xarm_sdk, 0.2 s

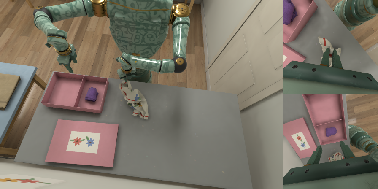R 414 -327 376, 2 -1 -100, -100 0 -2, 59. L 358 -32 206, 1 -1 -100, -54 84 -1, 10. Base. Camera 881 88 1112, -43 -1 -90, -12 99 5
right.set_servo_cartesian([414.1, -327.0, 375.8, -178.7, -0.6, -89.7])
right.set_gripper_position(458)
left.set_servo_cartesian([357.6, -31.9, 206.5, -179.4, 0.4, -147.5])
left.set_gripper_position(81)
base.move(0.0, 0.0, 0.0)

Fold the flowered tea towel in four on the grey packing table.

right.set_servo_cartesian([414.6, -327.2, 396.3, -178.7, -0.6, -89.7])
left.set_servo_cartesian([358.0, -32.0, 228.0, -179.4, 0.4, -147.6])
left.set_gripper_position(39)
